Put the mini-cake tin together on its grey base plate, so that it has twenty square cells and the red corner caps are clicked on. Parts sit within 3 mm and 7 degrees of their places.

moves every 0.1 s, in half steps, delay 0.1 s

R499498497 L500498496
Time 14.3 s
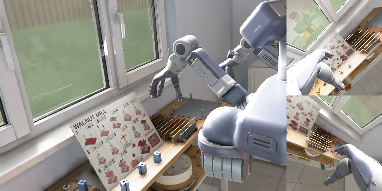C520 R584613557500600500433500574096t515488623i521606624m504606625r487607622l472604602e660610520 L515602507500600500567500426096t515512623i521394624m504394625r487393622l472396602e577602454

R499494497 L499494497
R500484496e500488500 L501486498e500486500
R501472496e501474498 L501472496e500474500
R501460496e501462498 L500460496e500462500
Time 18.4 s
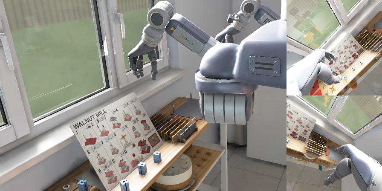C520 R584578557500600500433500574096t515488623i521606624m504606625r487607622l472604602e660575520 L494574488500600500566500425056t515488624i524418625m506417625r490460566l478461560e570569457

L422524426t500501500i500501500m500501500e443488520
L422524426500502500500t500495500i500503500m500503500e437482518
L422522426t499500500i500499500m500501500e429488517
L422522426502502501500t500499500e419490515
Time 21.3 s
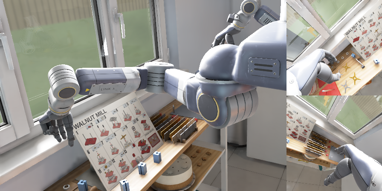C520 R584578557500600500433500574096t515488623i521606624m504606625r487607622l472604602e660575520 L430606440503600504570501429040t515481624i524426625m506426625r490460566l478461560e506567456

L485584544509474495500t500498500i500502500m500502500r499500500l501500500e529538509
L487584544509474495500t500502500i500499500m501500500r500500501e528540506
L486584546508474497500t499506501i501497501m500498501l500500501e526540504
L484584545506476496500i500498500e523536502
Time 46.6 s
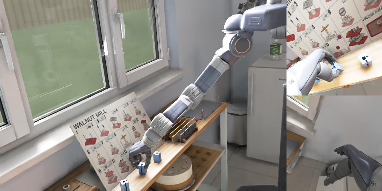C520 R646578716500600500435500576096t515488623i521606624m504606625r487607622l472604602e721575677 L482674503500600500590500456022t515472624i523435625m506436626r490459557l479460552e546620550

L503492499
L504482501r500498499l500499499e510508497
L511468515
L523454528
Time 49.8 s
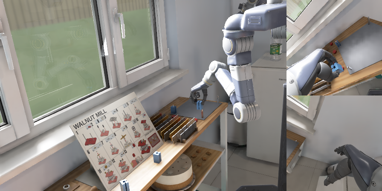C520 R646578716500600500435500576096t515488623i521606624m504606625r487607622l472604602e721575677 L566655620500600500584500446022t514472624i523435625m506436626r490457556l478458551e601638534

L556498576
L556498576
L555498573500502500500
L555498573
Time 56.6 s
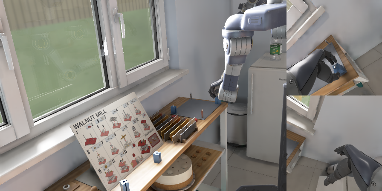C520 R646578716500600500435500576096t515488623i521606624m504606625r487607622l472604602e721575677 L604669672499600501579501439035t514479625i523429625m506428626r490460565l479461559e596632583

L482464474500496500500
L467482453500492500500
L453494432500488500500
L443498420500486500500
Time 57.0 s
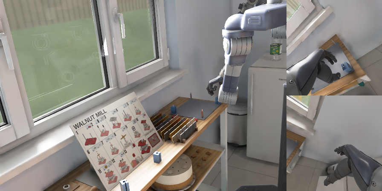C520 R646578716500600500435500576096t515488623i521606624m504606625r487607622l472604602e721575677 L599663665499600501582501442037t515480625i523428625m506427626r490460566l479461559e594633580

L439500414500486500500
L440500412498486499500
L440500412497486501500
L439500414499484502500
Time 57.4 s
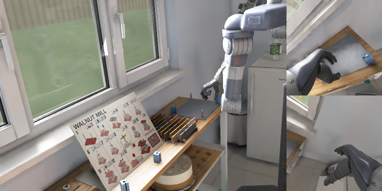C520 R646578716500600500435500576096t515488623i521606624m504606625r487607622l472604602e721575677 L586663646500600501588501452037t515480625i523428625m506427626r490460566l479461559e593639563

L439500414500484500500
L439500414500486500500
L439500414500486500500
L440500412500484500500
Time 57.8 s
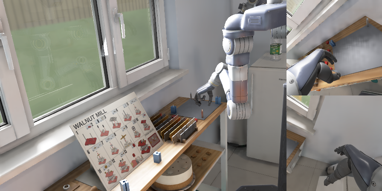C520 R646578716500600500435500576096t515488623i521606624m504606625r487607622l472604602e721575677 L572663628500600501592501462037t515480625i523428625m506427626r490460566l479461559e596640545

L440500412499484502500
L439500414499486502500
L439500414500486500500
L439500414500486500500
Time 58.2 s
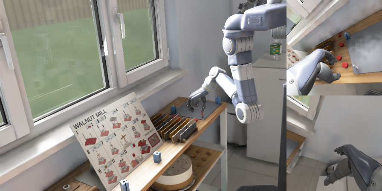C520 R646578716500600500435500576096t515488623i521606624m504606625r487607622l472604602e721575677 L558663609499600501596501473037t515480625i523428625m506427626r490460566l479461559e603637529

L440500412500484500500
L440500412500484500500e531482469
L439498414499486502500
L439500414499486502500
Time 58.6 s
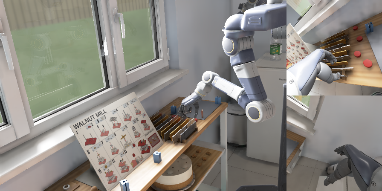C520 R646578716500600500435500576096t515488623i521606624m504606625r487607622l472604602e721575677 L545663589500600501599500484037t515480625i523428625m506427626r490460566l479461559e611633521

L439500414500484500500
L439500414500484500500
L440500412500486500500
L440498412500486500500
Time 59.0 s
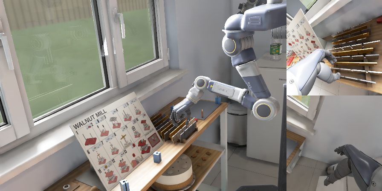C520 R646578716500600500435500576096t515488623i521606624m504606625r487607622l472604602e721575677 L531663570500600501600500495037t515480625i523428625m506427626r490460566l479461559e617631521

L439498414499486502500
L439500414499484502500e483518538
L440502412500484500500e471522547
L440500412500486500500
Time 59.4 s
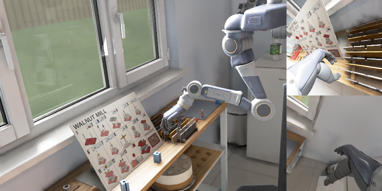C520 R646578716500600500435500576096t515488623i521606624m504606625r487607622l472604602e721575677 L518663551500600501600500507037t515480625i523428625m506427626r490460566l479461559e616634529

L439498414497486501500
L439500414497484501500
L442500413500484500500
L442500413500486500500
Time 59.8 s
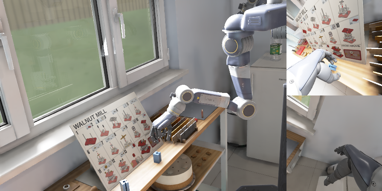C520 R646578716500600500435500576096t515488623i521606624m504606625r487607622l472604602e721575677 L504663533500600501598500518037t515480625i523428625m506427626r490460566l479461559e603640548

L439500414497486501500
L438500411497484501500
L439498409497484501500
L439496409497484501500
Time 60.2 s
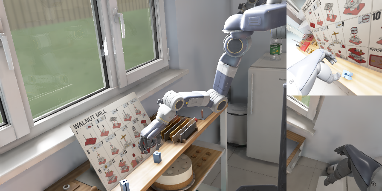C520 R646578716500600500435500576096t515488623i521606624m504606625r487607622l472604602e721575677 L491663514500600502596499529037t515480625i523428625m506427626r490460566l479461559e575635566

L439496409496484500500
L441496410496486500500
L440498412497486501500
L440498412497484501500
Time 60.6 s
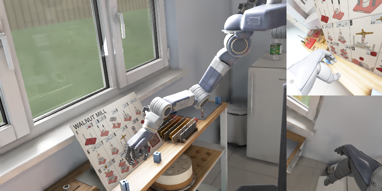C520 R646578716500600500435500576096t515488623i521606624m504606625r487607622l472604602e721575677 L477663495500600501592499539037t515480625i523428625m506427626r490460566l479461559e553625561

L445498416497484501500
L450500425497486501500
L465510446497490501500
L482520469
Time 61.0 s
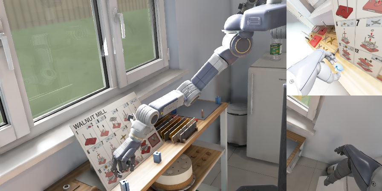C520 R646578716500600500435500576096t515488623i521606624m504606625r487607622l472604602e721575677 L465664478500600501588499548037t515480625i523428625m506427626r490460566l479461559e540615547

L492514486
L500504494497498501500
hold
hold
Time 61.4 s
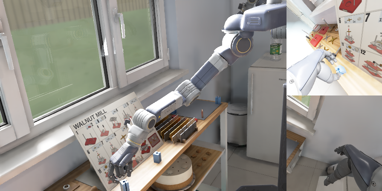C520 R646578716500600500435500576096t515488623i521606624m504606625r487607622l472604602e721575677 L464666475500600500587500550037t515480625i523428625m506427626r490460566l479461559e539613543

hold
hold
L502500501
L504500501
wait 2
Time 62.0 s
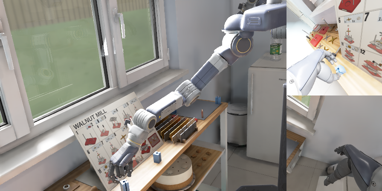C520 R646578716500600500435500576096t515488623i521606624m504606625r487607622l472604602e721575677 L464667475500600500587500550037t515480625i523428625m506427626r490460566l479461559e539613543

hold
L503502499
L503506499
L503512499500498500500
L503518499
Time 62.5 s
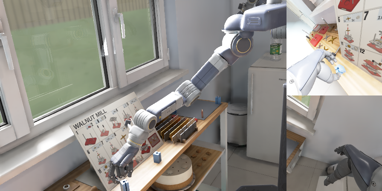C520 R646578716500600500435500576096t515488623i521606624m504606625r487607622l472604602e721575677 L464667475500600500587500550037t515480625i523428625m506427626r490460566l479461559e539614543

L503522499
L503522499
L503518499
L503512499
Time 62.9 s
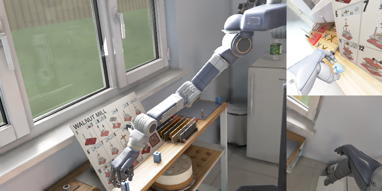C520 R646578716500600500435500576096t515488623i521606624m504606625r487607622l472604602e721575677 L464672475500600500586500550037t515480625i523428625m506427626r490460566l479461559e540615543

hold
hold
Lt500495500i500504500m500505500
Lt500494500i500505500m500506500
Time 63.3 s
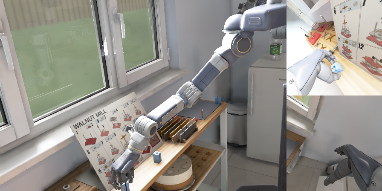C520 R646578716500600500435500576096t515488623i521606624m504606625r487607622l472604602e721575677 L464674475500600500586500550037t515480625i523428625m506427626r490460566l479461559e541615542

hold
Lt500495500i500505500m500506500
Lt500495500i500505500m500506500
Li500505500m500506499
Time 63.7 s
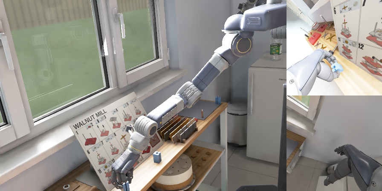C520 R646578716500600500435500576096t515488623i521606624m504606625r487607622l472604602e721575677 L464674475500600500586500550024t515473625i524434625m506434626r490460566l479461559e541615542

Lt500498499i500501500m500502499
Lt500492498i500502499m500503498r500500499l500500499
Lt501487496i499504498m500505497r500500497l500500497
Lt501486496i499505498m500507497l501500497
Lt501486496i499506498r500500497
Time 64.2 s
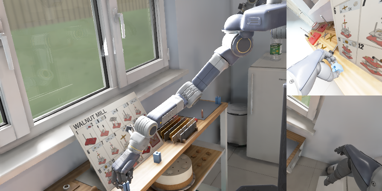C520 R646578716500600500435500576096t515488623i521606624m504606625r487607622l472604602e721575677 L464674475500600500586500550022t515472624i524435625m506435626r490460565l479461558e541615542

Lr500500497l501499497
hold
Lr500500497
Lr500500497l500500498
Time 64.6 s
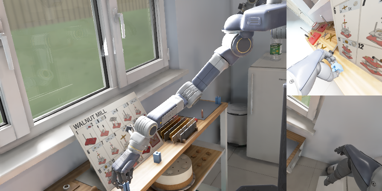C520 R646578716500600500435500576096t515488623i521606624m504606625r487607622l472604602e721575677 L464674475500600500586500550021t516471624i523435625m506436625r490460561l479460554e541615542

hold
L501490498
L502480501r499499498l500499499
L505464509500502500500e493494519
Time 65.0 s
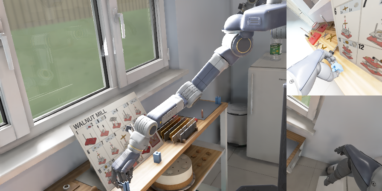C520 R646578716500600500435500576096t515488623i521606624m504606625r487607622l472604602e721575677 L464673475500600500586500550021t516471624i523435625m506436625r491460558l479460553e541615542

L512450520
L522442543500506500500r500499499l500499499
L532442566501510498500
L537446581500512500500
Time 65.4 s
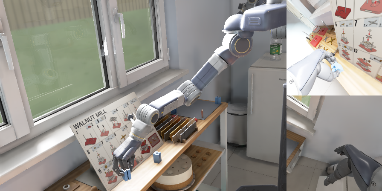C520 R646578716500600500435500576096t515488623i521606624m504606625r487607622l472604602e721575677 L468662482500600500588500547021t516471624i523435625m506436625r490459557l478459552e541616549

L541452587500514500500r500499499
L542468590503514499500
L541484591503514499500
L541494591501514498500e560530545
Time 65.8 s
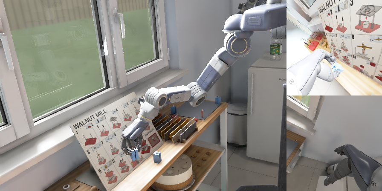C520 R646578716500600500435500576096t515488623i521606624m504606625r487607622l472604602e721575677 L476653502499600500592501539021t516471624i523435625m506436625r490458556l478459551e550622562

L542498590501514498500e565530538
L542500590503514499500e571530528
L542502590503514499500
L542502590503514499500
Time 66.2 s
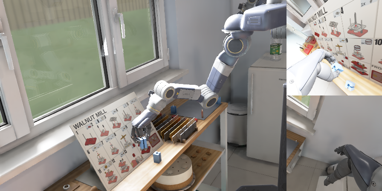C520 R646578716500600500435500576096t515488623i521606624m504606625r487607622l472604602e721575677 L485652522499600499596501529021t516471624i523435625m506436625r490458556l478459551e565630571

L542502590501514498500
L542500590501514498500
L541500591503514499500
L541502591503514499500
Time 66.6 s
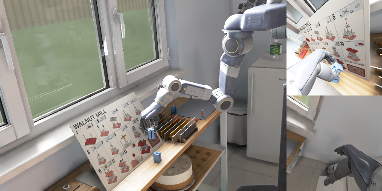C520 R646578716500600500435500576096t515488623i521606624m504606625r487607622l472604602e721575677 L495652542500600499598501518021t516471624i523435625m506436625r490458556l478459551e583636569

L542502590501514498500
L542502590501512498500
L540500589503512499500
L540500589503514499500
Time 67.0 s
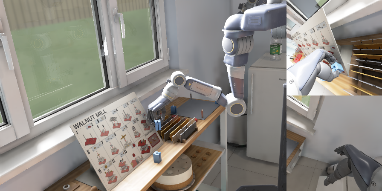C520 R646578716500600500435500576096t515488623i521606624m504606625r487607622l472604602e721575677 L504653563500600499600500508021t516471624i523435625m506436625r490458556l478459551e596639559

L540502589501514498500
L540500589500514500500
L542500590500514500500
L543500588501514498500
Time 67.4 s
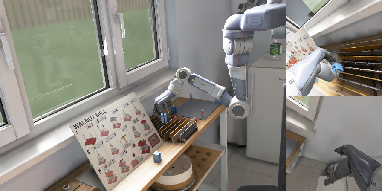C520 R646578716500600500435500576096t515488623i521606624m504606625r487607622l472604602e721575677 L513653583499600499600501498021t516471624i523435625m506436625r490458556l478459551e600640552

L540498589503514499500
L540500589503514499500
L540500589500514500500
L541498587500514500500e504498540
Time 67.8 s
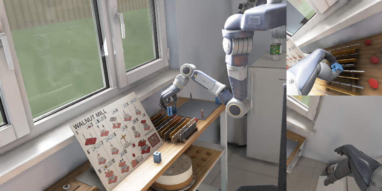C520 R646578716500600500435500576096t515488623i521606624m504606625r487607622l472604602e721575677 L522653604500600500599500487021t516471624i523435625m506436625r490458556l478459551e599640553

L541498587503514499500
L540500589503512499500
L538498588500512500500
L541498587500514500500
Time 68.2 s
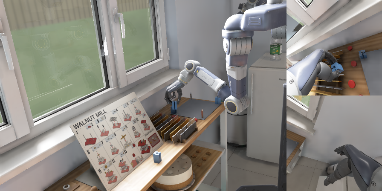C520 R646578716500600500435500576096t515488623i521606624m504606625r487607622l472604602e721575677 L531653624500600500597500477021t516471624i523435625m506436625r490458556l478459551e600639562

L541498587500514500500
L539498586502514501500
L540498589502514501500
L540500589502514501500
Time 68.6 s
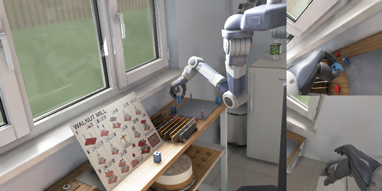C520 R646578716500600500435500576096t515488623i521606624m504606625r487607622l472604602e721575677 L540653644500600500594500467021t516471624i523435625m506436625r490458556l478459551e601636573

L541498587500514500500
L539498586501512498500
L541498587503512499500e511468554
L541498587502514501500
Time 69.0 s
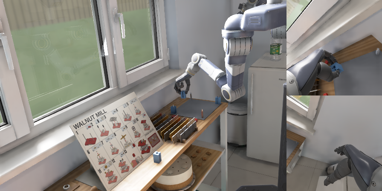C520 R646578716500600500435500576096t515488623i521606624m504606625r487607622l472604602e721575677 L549653664500600499591499458021t516471624i523435625m506436625r490458556l478459551e602631584

L541498587502514501500
L539506586502514501500
L539514586502514501500
L536516583502512501500
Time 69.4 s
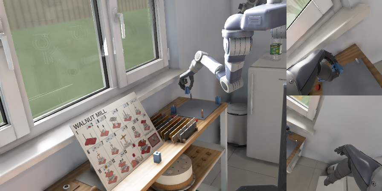C520 R646578716500600500435500576096t515488623i521606624m504606625r487607622l472604602e721575677 L558654685500600500585500448021t516471624i523435625m506436625r490458556l478459551e604623596

L535516576503510499500
L526508555501508498500
L515500532502506501500
L506498511
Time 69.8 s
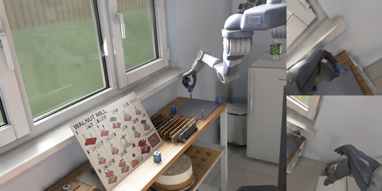C520 R646578716500600500435500576096t515488623i521606624m504606625r487607622l472604602e721575677 L565657700500600499581500442021t516471624i523435625m506436625r490458556l478459551e602613606

hold
L500498496501500498500
hold
L499498497t500487497i500506499r500499500
